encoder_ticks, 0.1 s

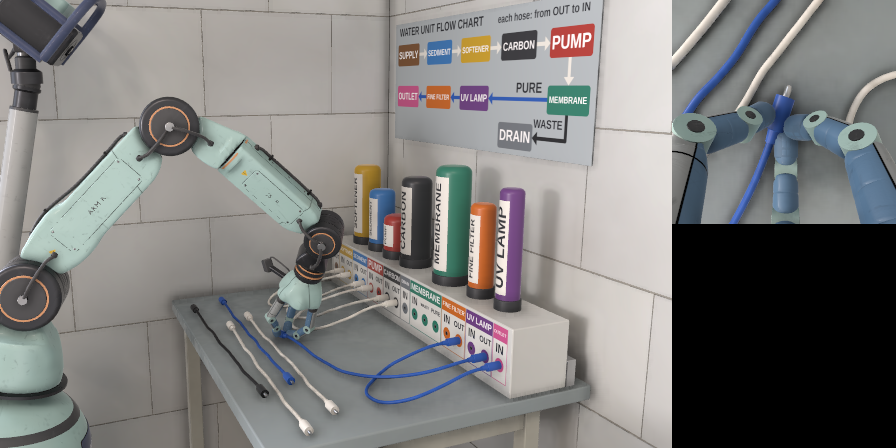R joints 10 24 97 28 66 -35, 441 23 22, -18 43 -88, 98 19 -11, 8, tips 0 -16 146, 3 7 144, -9 7 144. Torso joints 128. Base. Camera 4 -1270 523, 39 90 -20, 92 -39 0
2158,2326,3154,2363,2793,1651,8,0,-16,146,3,7,144,-9,7,144,128,0,0,2048

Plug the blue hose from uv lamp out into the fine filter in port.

2158,2328,3155,2364,2791,1649,0,0,-5,141,-4,-1,138,-1,1,139,128,0,0,2048
